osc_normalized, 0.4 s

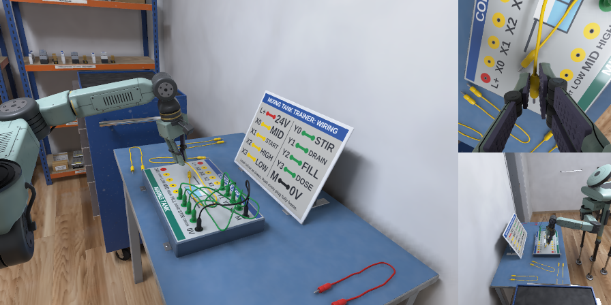R 747 179 123, 20 -4 -98, -98 -4 -20, 11. Base. Camera 219 -511 560, 67 61 -43, 69 -72 6

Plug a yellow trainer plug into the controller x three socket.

[0.057, -0.162, 0.064, -0.606, -0.369, 0.398, 1.00, 0.000, 0.000, 0.000]
